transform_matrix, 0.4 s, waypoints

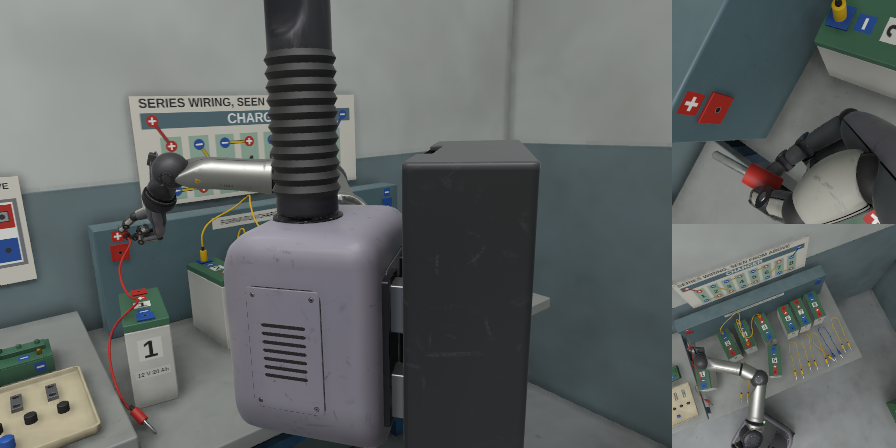R 606 -360 277, 89 25 -38, -17 -59 -79, 5, tips 15 26 104, 14 48 105, 5 38 53, -8 36 46. Base. Camera -119 422 503, 31 -92 -22, -95 -31 -4
matrix: 0.419 -0.171 0.892 0.606 -0.768 -0.590 0.248 -0.360 0.484 -0.789 -0.379 0.277; gripper: 0.005; thumb: 0.015 0.026 0.104; index: 0.014 0.048 0.105; middle: 0.005 0.038 0.053; ring: -0.008 0.036 0.046
base: 0.000 0.000 0.000

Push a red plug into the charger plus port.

matrix: 0.468 -0.381 0.797 0.646 -0.821 -0.520 0.234 -0.397 0.326 -0.764 -0.557 0.214; gripper: 0.000; thumb: 0.017 0.047 0.096; index: 0.017 0.027 0.095; ring: -0.008 0.036 0.047
